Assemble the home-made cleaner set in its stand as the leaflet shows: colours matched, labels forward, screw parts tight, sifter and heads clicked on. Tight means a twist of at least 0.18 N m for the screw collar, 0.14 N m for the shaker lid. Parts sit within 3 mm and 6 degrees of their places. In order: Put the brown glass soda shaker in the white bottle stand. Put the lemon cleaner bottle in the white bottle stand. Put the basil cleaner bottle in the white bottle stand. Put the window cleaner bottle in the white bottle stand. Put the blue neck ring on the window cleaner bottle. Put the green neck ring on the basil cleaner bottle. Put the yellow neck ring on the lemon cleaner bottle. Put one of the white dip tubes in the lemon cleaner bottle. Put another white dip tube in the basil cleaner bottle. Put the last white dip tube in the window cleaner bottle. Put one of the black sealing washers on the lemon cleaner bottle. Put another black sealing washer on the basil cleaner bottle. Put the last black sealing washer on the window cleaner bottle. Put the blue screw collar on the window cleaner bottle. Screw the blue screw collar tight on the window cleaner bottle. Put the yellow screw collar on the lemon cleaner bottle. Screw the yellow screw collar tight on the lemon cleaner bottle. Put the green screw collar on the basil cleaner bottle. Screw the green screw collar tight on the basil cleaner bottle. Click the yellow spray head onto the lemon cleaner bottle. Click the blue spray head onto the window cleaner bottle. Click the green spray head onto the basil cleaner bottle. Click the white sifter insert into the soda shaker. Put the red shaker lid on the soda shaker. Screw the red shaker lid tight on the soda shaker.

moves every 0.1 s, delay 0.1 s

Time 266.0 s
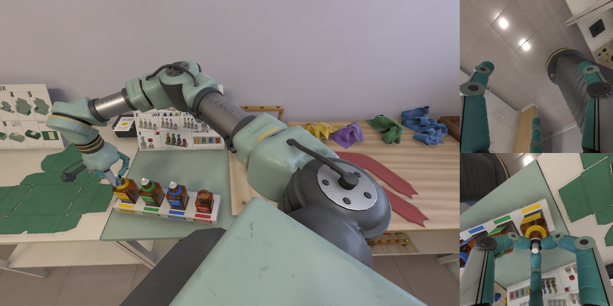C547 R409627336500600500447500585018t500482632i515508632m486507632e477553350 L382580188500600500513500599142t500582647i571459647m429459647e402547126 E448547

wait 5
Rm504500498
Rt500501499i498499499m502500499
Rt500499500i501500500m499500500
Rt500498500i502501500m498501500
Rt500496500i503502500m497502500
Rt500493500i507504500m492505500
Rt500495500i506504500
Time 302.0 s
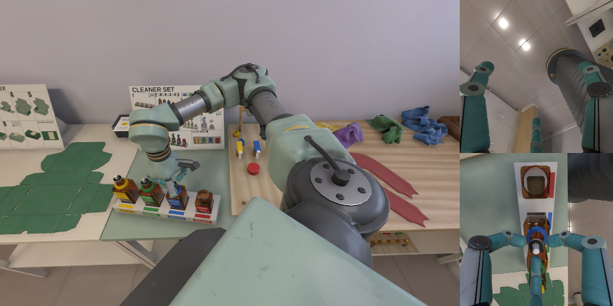C547 R456626330500600500439500421035t500474633i522513633m478512633e516560366 L382580188500600500513500599142t500582647i571459647m429459647e402546126 E448547

R517477524500478500500
R529489540500464500500
R538503554500452500500
R542511560500447500500
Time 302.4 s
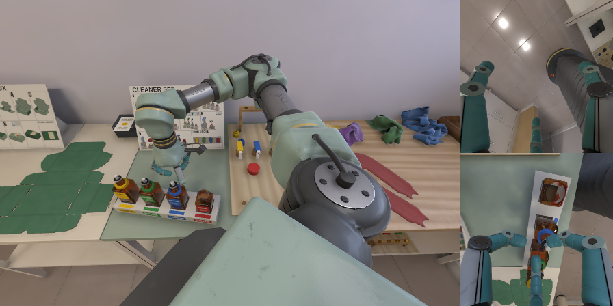C547 R463622340500600500466500406035t500474633i522513633m478512633e528555368 L382580188501600500513500599142t500582647i571459647m429459647e402546126 E448547

R543515562500445500500
R543516562500444500500
R543516561500443500500
R543516561500443500500
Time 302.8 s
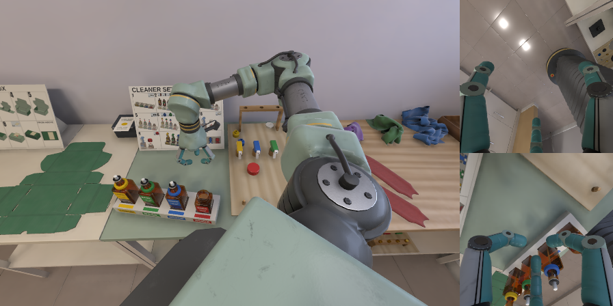C547 R476627360500600500526500403035t500474633i522513633m478512633e545554367 L382580188500600500513500599142t500582647i571459647m429459647e402546126 E448547

R543516561501443500500
R544516562501443500500
R544516562501443500500
R543516561501443500500e516500496
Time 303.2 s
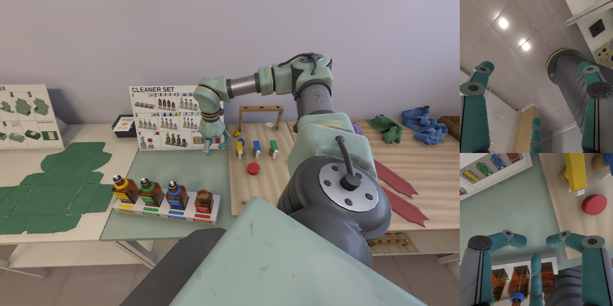C547 R489632380500600500577500437035t500474633i522513633m478512633e556555365 L382580188500600500513500599142t500582647i571459647m429459647e402546126 E448547

R541516558500445500500
R538514554500449500500
R531511544501459500500
R524508532501469500500
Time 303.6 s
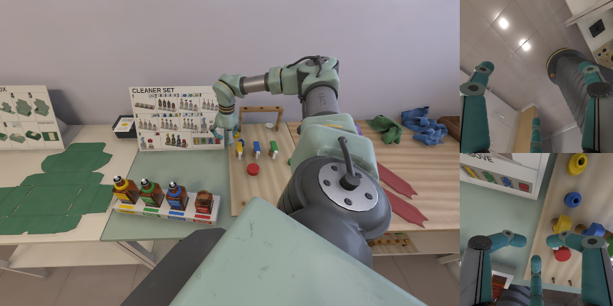C547 R501638398500600499599500488035t500474633i522513633m478512633e558556364 L381581188500600500513500599142t500582647i571459647m429459647e402546126 E448547

R514504518501482500500
hold
R502499502
hold
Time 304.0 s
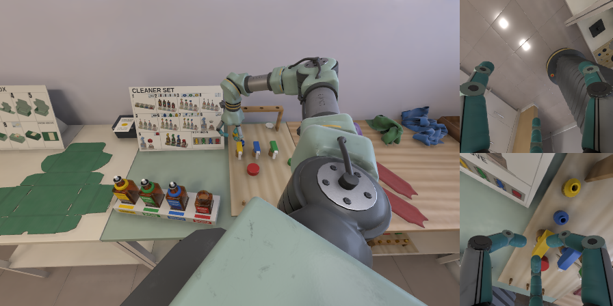C547 R504640403500600500600500503035t500474633i522513633m478512633e558556364 L382581188500600500513500599142t500582647i571459647m429459647e402546126 E448547

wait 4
R500498498
hold
hold
hold
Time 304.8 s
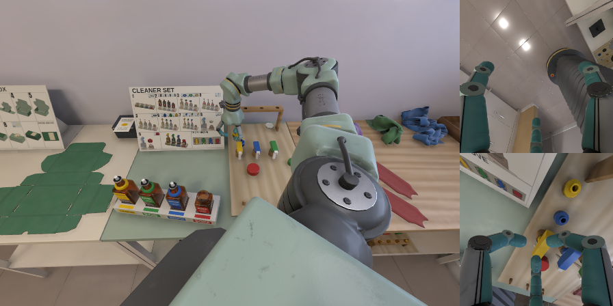C547 R504639402500600500600500503035t500474633i522513633m478512633e558556364 L382581188500600500513500599142t500582647i571459647m429459647e402546126 E448547

Rm500501500
Rt500494506i506503506m495504506
Rt500481512i521512514m479512514
Rt500460515i533519515m467519515
Rt500453508i538522508m462522508
hold
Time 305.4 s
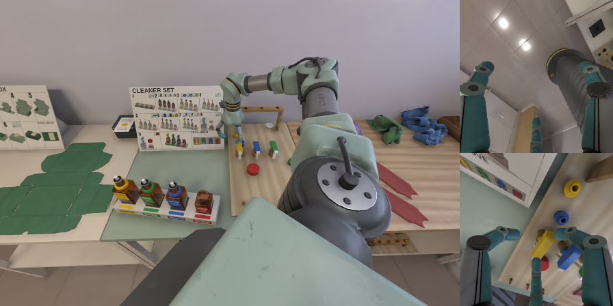C547 R504639402500600500600500503093t500445648i547527648m453527648e558556364 L382581188500600500513500599142t500582647i571459647m429459647e402546126 E448547

Rt500481498i518510498m482510498
hold
hold
R505497504t500505499i497498499m503498499
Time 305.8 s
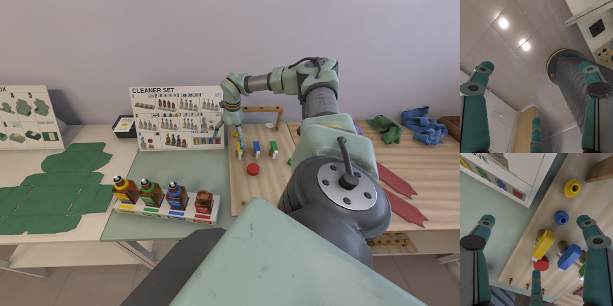C547 R504639402500600500600500503142t500418647i571541647m429540647e558556364 L382581188500600500513500599142t500582647i571459647m429459647e402546126 E448547

R509496509t500510500i492496500m508496500
R513495513t500512499i491495499m510495499
R514495514t500511500i491495500m510495500
R514496514i491495500m510495500
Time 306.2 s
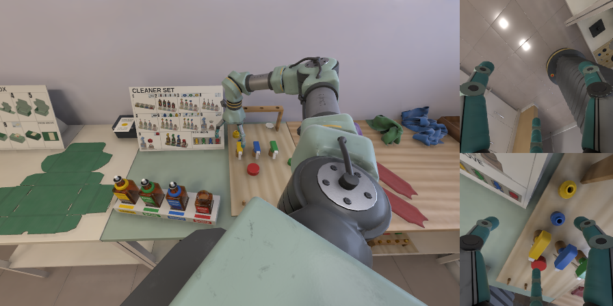C547 R507639405500600500600500503127t500429647i562536647m438536647e559556364 L382581188500600500513500599142t500582647i571459647m429459647e402546126 E448547

R514497514t500505500i490494500m510494500
R514500515t500504500i491495500m510494500
R514503514t500505500i491495500m510494500
R514511514t500507500i490494500m510494500
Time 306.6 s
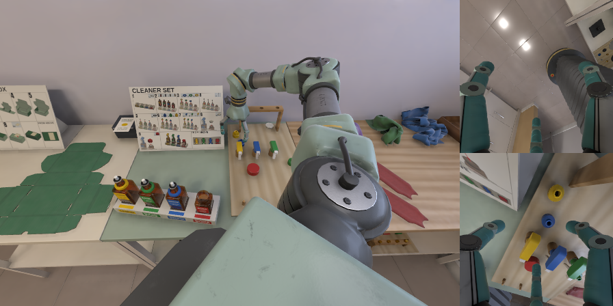C547 R511638410500600500600500503104t500437647i551530647m450529647e559557364 L382581188500600500513500599142t500582647i571459647m429459647e402546126 E448547

R513518513t500508500i490494500m510494500
R511525510t500509500i490494500m510494500
R507527506t500509500i490494500m510494500
R504524503t500509500i490494500m510494500
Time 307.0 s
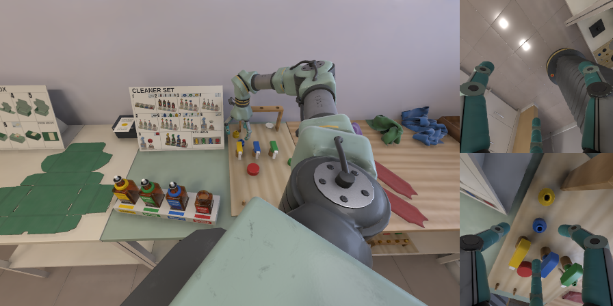C547 R515645414500600499600500503080t500446647i540523647m462522647e556560364 L382581188500600500513500599142t500582647i571459647m429459647e402546126 E448547

R502518501t500509500i490494500m505497500
Rt500512500i495497500m505497500
Rt500512500i496498500
Rt500502499i497499499
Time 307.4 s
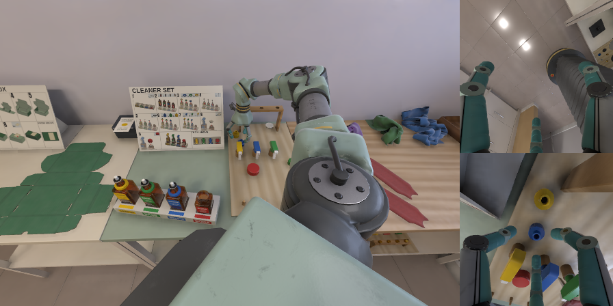C547 R515651415500600500600500503058t500459647i530517647m470518647e555562365 L382581188500600500513500599142t500582647i571459647m429459647e402546126 E448547

R500499498t500505498i490494497m510494497
Rt500504500i499500500m501499500
Rt500507499i494496498m506496498
Rt500513497i487492495m513492495
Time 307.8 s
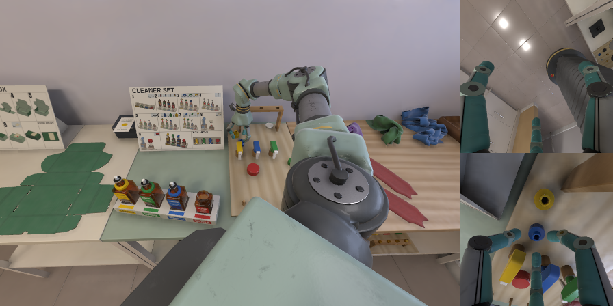C547 R515651415500600500600500503045t500466646i525514646m475514646e555562365 L382581188500600500513500599142t500582647i571459647m429459647e402546126 E448547

Rt500501501i504502501m497502501
hold
hold
R502509499
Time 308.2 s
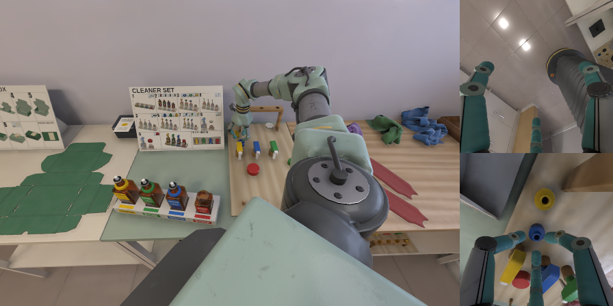C547 R515651415500600500600500503044t500469647i526515646m475514646e555562365 L382581188500600500513500599142t500582647i571459647m429459647e402546126 E448547

R502519499500499501500t500499500
R502527499
R501527499
R500519499
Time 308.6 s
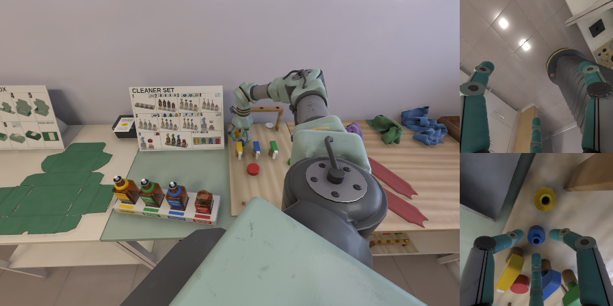C547 R515657415500600500600500504049t500467647i528516647m472516647e552565365 L382581188500600500513500599142t500582647i571459647m429459647e402546126 E448547

hold
hold
hold
R501499499
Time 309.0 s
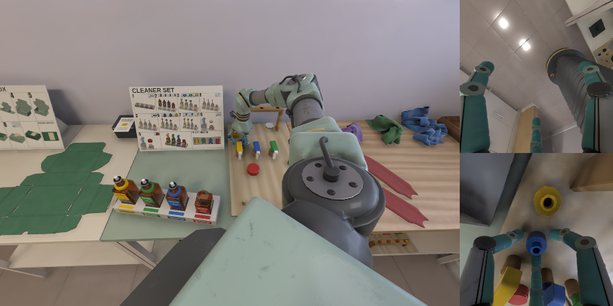C547 R515661415499600500600501504049t500467647i528516647m472516647e552567365 L382581188500600500513500599142t500582647i571459647m429459647e402546126 E448547

Rt500506500i495497500m505497500
hold
Rt500506500m505497500
Rt500506500i495497500m505497500
Rt500506500i495497500m505497500
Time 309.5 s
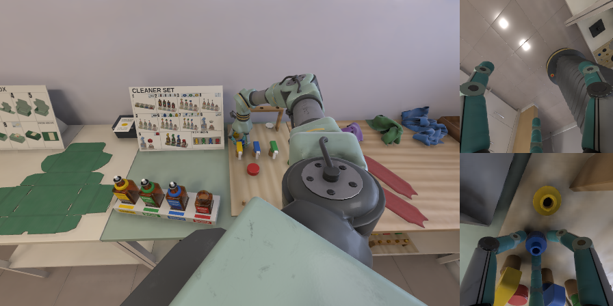C547 R515661415499600500600501504037t500474647i524514647m477513647e552567365 L382581188500600500513500599142t500582647i571459647m429459647e402546126 E448547

Rt500506500i495497500m505497500
Rt500501500i499499500m501499500
Rt500505498i493496497m507496497
Rt500510496i488493494m513493494
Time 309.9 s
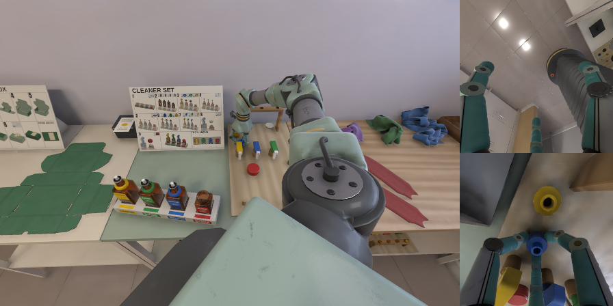C547 R515661415499600500600501504031t500477647i521512647m480512647e552567365 L382581188500600500513500599142t500582647i571459647m429459647e402546126 E448547

Rt500513494i484491492m516491492
hold
Rm515491492
hold
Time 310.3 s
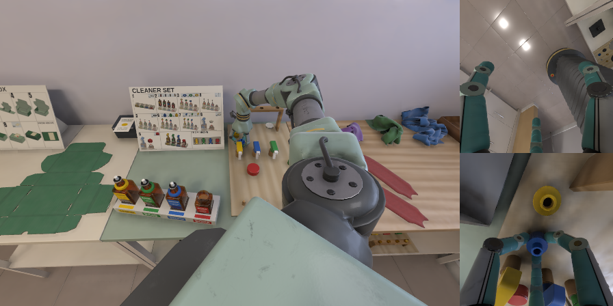C547 R515661415499600500600501504029t500479646i520512646m481511647e552567365 L382581188500600500513500599142t500582647i571459647m429459647e402546126 E448547

hold
R500484499
R500468499
R500451498
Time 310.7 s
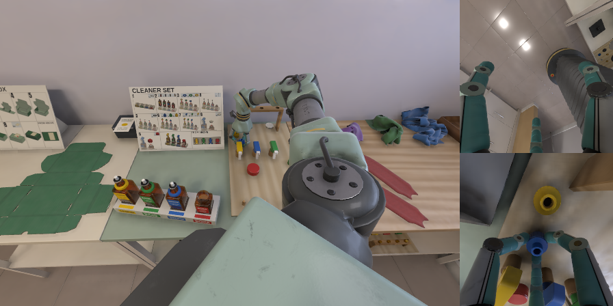C547 R515658415499600500600501504029t500479646i520512646m481511647e553565365 L382581188500600500513500599142t500582647i571459647m429459647e402546126 E448547

R499442496500498500500
R494439488500491500500e517472497 Le500499501
R487441479500481499500
R476450465500467499500
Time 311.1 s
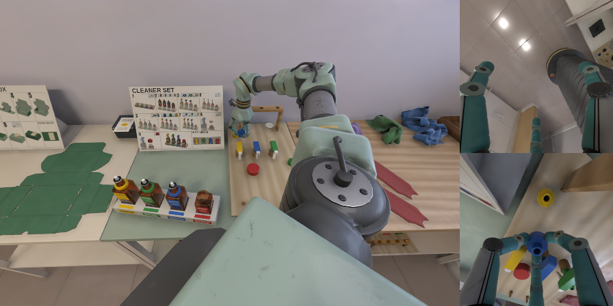C547 R514639412499600500599501512029t500479646i520512646m481511647e559556364 L382580188500600500513500599142t500582647i571459647m429459647e402546126 E448547

R467460452500455499500
R460470442500446500500
R456477437499442500500
R455480435499440500500
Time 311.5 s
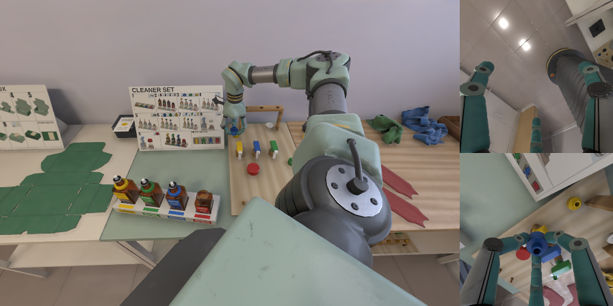C547 R502628396500600500579500561029t500479646i520512646m481511646e562552363 L381580188500600500513500599142t500582647i571459647m429459647e402546126 E448547

R455482435499439500500
R455482435499439500500e473484507
R456482435500439500500e467484508
R456482435500439500500e461482508
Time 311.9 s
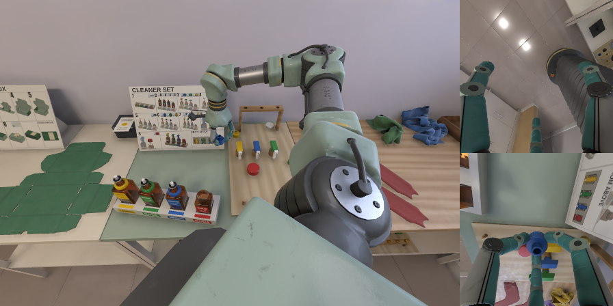C547 R488623376500600500524500597029t500479646i520512646m481511646e555548365 L382580188500600500513500599142t500582647i571459647m429459647e402546126 E448547

R456482435499439500500e455481507
R455483435499439500500
R456483435499439500500
R457483436499440500500
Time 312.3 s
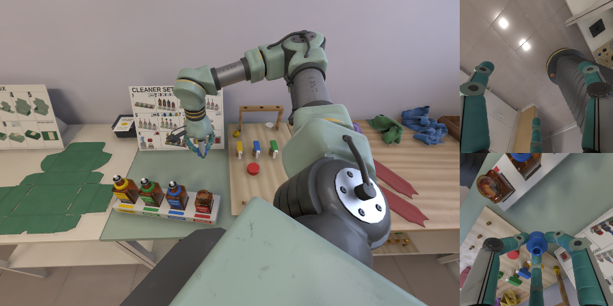C547 R473617355501600500458500591029t500479646i520512646m481511646e541541367 L382580188500600500513500599142t500582647i571459647m429459647e402546126 E448547

R458483438499442500500
R462487443499447500500
R467493450499453500500
R476504463499465501500
